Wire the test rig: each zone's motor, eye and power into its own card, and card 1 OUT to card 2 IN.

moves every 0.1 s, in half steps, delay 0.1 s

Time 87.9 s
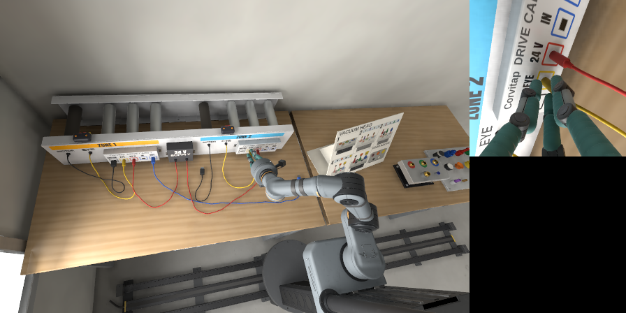C561 R558735375486560579591540486016e614655308

R500500504
R499500498
hold
hold
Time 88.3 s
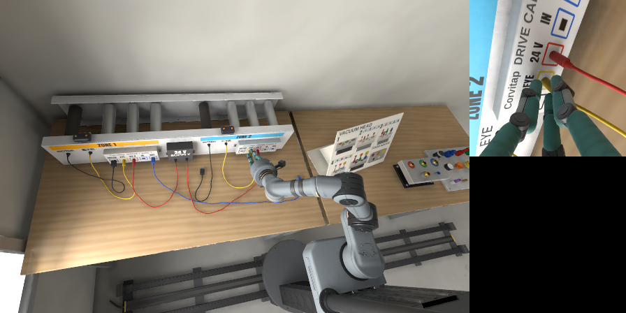C561 R558735374487559580590540486016e614655307

hold
hold
R499500498
R498500496
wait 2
R498500496500500500510
R498498496500500500509
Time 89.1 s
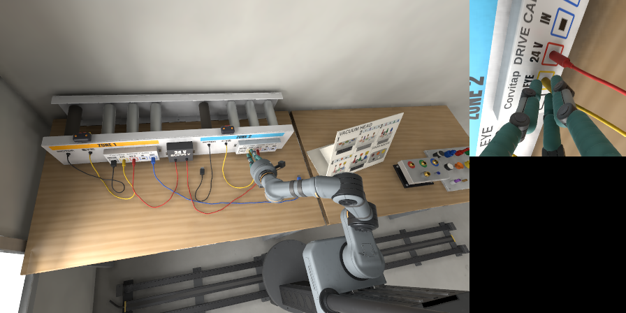C561 R558735374487559580590540485016e613656307

hold
R502500499
R502496495
R503488483
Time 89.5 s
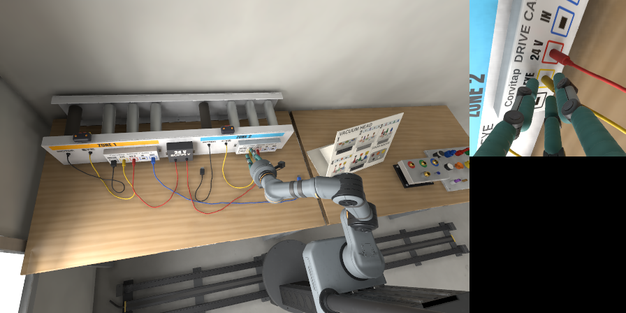C561 R557735374487559580590540485025e613655307

R498478465e515488481
R490468449
R469470442
R439482441
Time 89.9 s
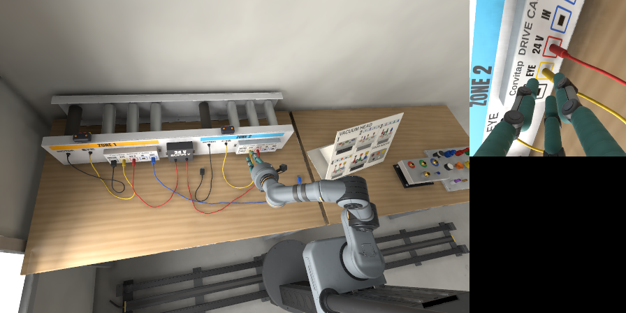C561 R556730366487559580590540486025e614653302

R417496450502502499500
R409504460504506500500
R405508467505506502500
R403510468507504501500
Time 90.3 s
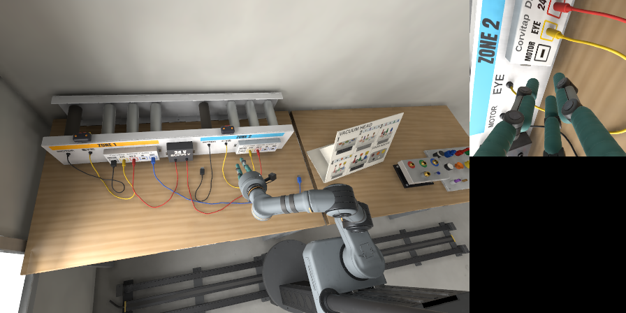C561 R539729355489557581590540484025e597660295

R403510468507504501500
R403510468507504501500
R405510467505504502500
R405512467506504504500
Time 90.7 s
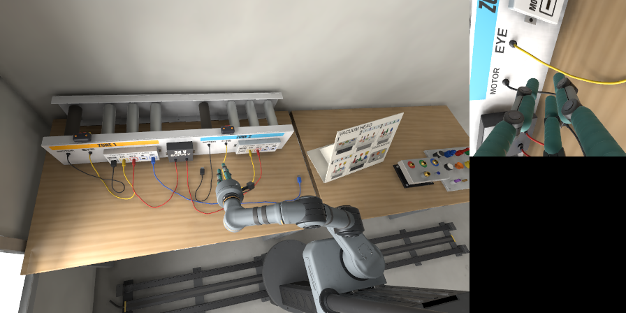C561 R518731348493554584589541482025e577672288

R412516468508502503500
R426522468507502501500
R450526471507502501500
R476524478505502502500
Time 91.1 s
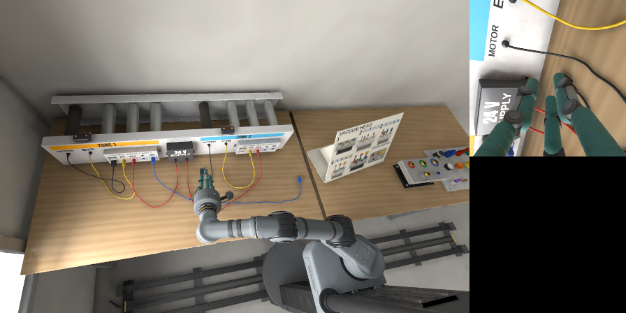C561 R501735341495551586588542480025e562686278

R492518488504502503500
R499508498
hold
hold
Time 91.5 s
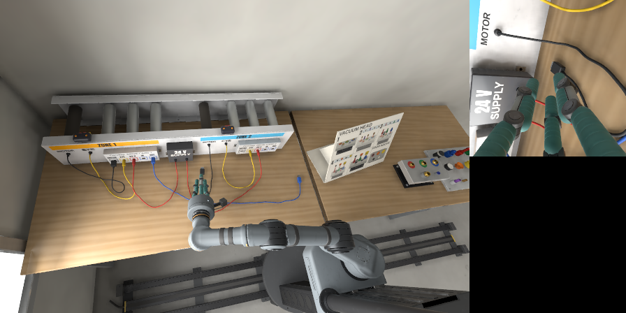C561 R500738339496549587588544480025e560689277

hold
hold
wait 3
R502506517500500500510
R503514532
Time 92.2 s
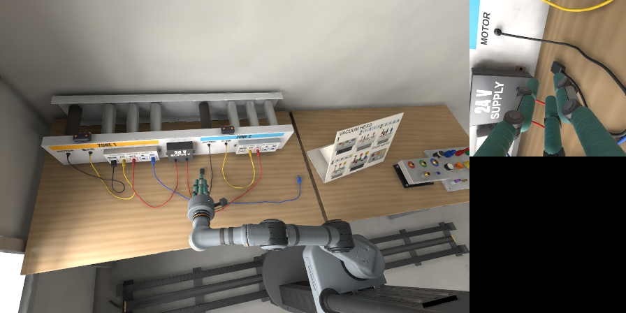C561 R500738339496549587588544480025e561690277

R503524547
R503528550
R503530543
R501530529
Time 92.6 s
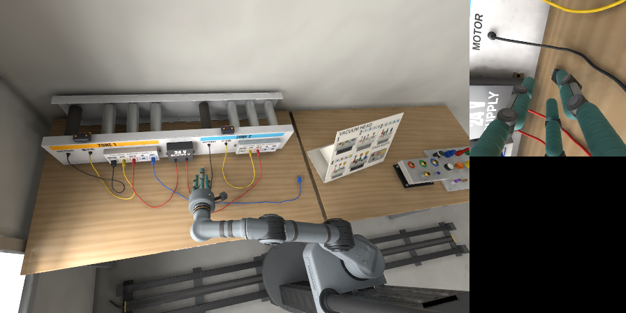C561 R500743349496549587588544480035e561693283

R501526515e497526513
R499518507
R499510503
hold
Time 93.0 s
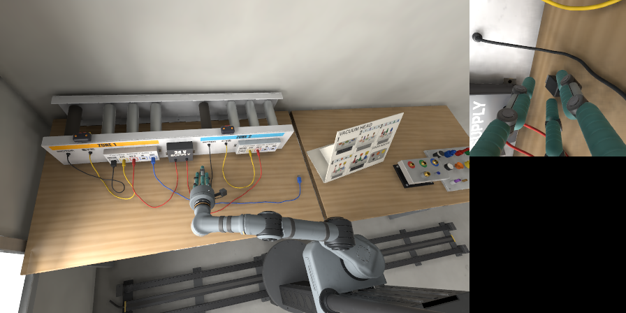C561 R501748352496549587588544480035e560697285

hold
R498506501500500500465
hold
hold
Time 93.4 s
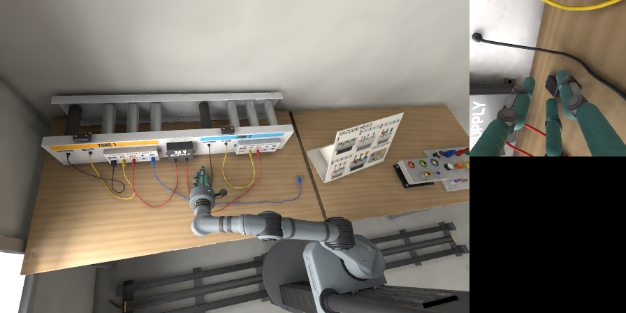C561 R501748352496549587588543480031e560697285

hold
hold
hold
hold
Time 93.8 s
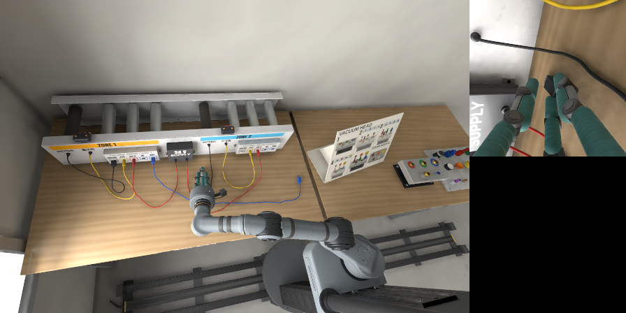C561 R501748352496549587588544480025e560697285

hold
R500494500
R500480500
R511464504
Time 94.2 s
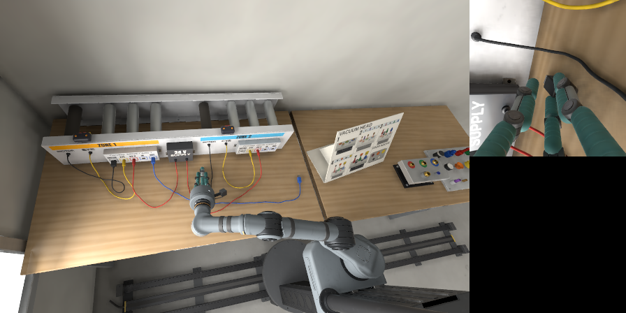C561 R500747352496549587588544480025e561696285

R528454506
R550454511500498500500
R577464515500496500500
R594478518499494498500
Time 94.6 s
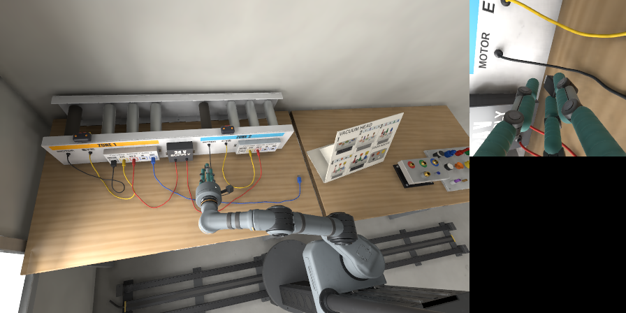C561 R510738354493548587588544482025e571682289

R602488521499494498500
R601492519499496498500
R601494519499496498500
R596494522497496499500
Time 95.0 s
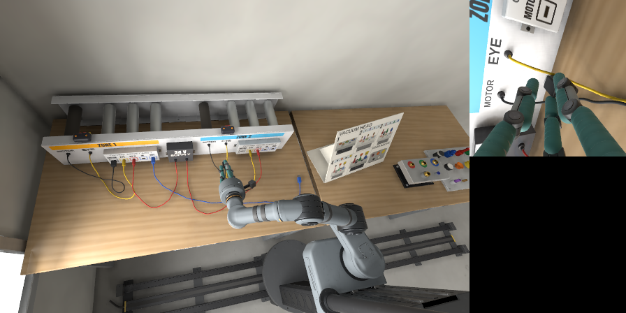C561 R531736358489548587589544487025e590669295

R588494525497496499500
R572496529499496498500
R550498533
R528498533500498500500
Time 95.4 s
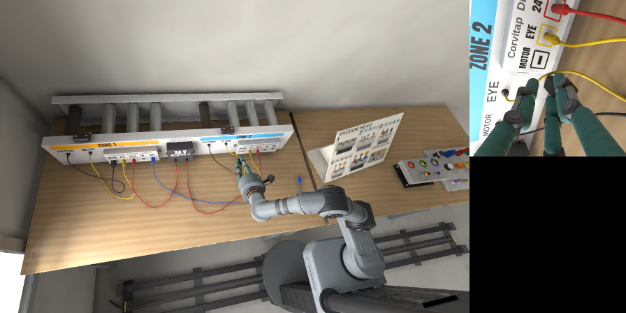C561 R547735364486549586589544490025e604662300

R510500529
R503500519500500500500
hold
hold
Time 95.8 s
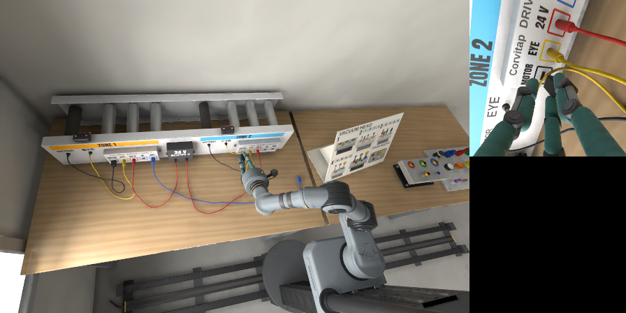C561 R548735368485549586590544491025e605661302

hold
R499500507
R499500512
R498500514
R497498513
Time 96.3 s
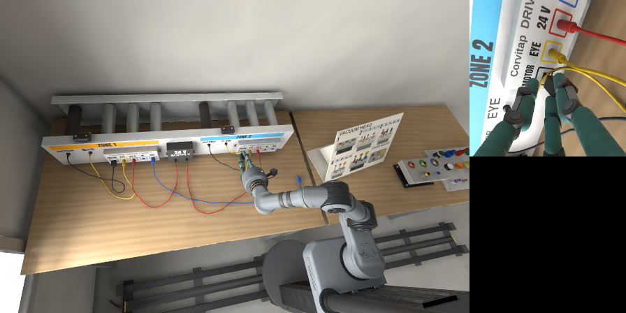C561 R548735370485549586590544490025e605662303

R498500510
R498500510
R500500518
R502500526
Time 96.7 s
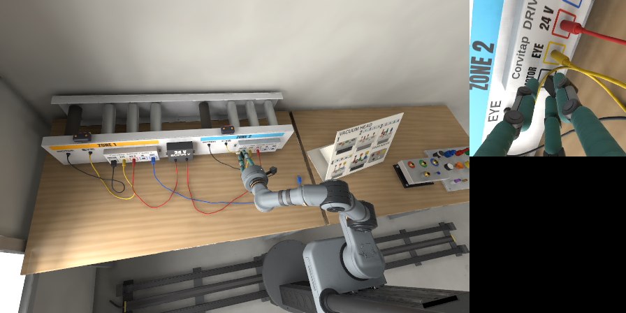C561 R548734371485549586590543490025e605662304

R504502534
R505502538
R505502538
hold
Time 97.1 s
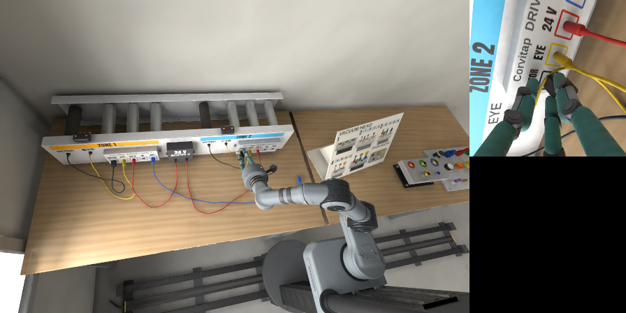C561 R548734373485550585590543491025e605661305

R504502525
R503502514
R501500506
R500500500
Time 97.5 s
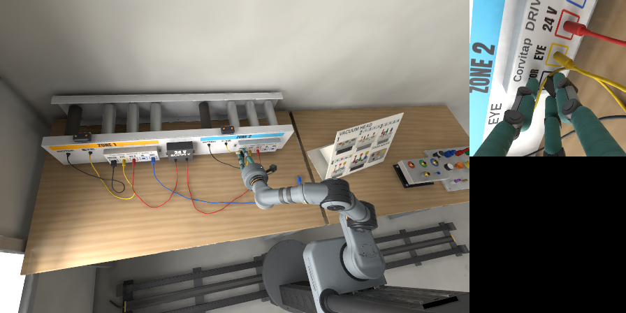C561 R548734373485550586590543491025e605662305

R502500499
hold
hold
hold
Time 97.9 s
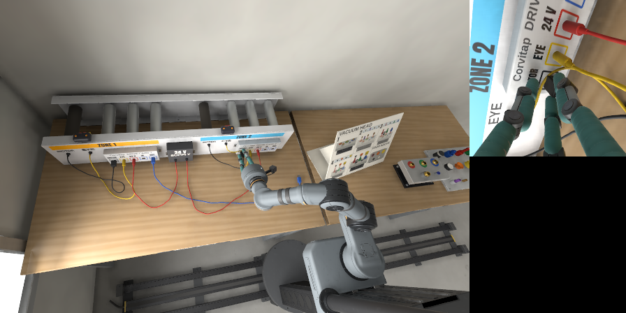C561 R548735372485549586590544491025e605662304

R500498500500500500510
R500498500500500500509
hold
hold
